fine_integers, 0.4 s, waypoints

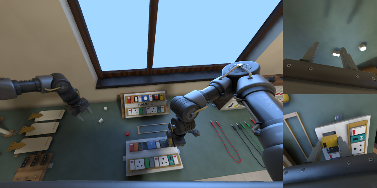R 326 -173 93, 0 0 -100, -99 -11 0, 43. L 491 377 85, -6 -9 -99, 83 -55 0, 60. Base. Head 0 48. Camera 129 1 705, 67 0 -74, 0 -100 0
32619,-17273,9251,23360,-20948,-22,4315,49100,37662,8500,27161,14624,-1447,5976,0,0,0,14,8373

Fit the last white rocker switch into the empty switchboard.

32682,-17333,9303,23367,-20944,-28,3938,55819,49570,8121,18537,24058,-1181,5976,-18,0,-5,-2,8373
